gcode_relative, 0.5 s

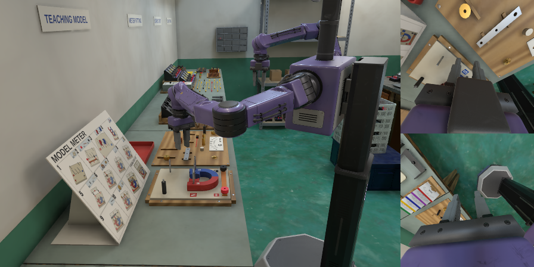R 420 -245 244, 0 0 -100, -97 -22 0, 35. L 471 365 98, 0 0 -100, -36 -93 0, 30. Base. Camera -219 1217 558, 54 -77 -35, -82 -57 -2

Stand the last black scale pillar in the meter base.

T2 G91 G1 X42.6 Y-112.0 Z-3.7 A0.3 B0.1 C-4.6 S29.6
